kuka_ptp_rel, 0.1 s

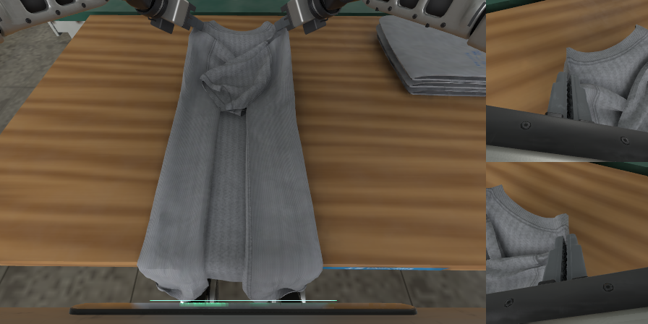R joints 86 26 -94 60 -85 34 -7, 699 -94 84, 60 47 -65, 61 -79 0, 3. L joints 88 28 -96 60 101 -34 -11, 699 114 85, 60 -47 -65, -62 -79 0, 3. Torso joints 315. Base. Head 0 57. Camera 110 0 374, 54 0 -84, 0 -100 0

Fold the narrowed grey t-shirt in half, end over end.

R: GRIP(0.4)
L: GRIP(0.0)
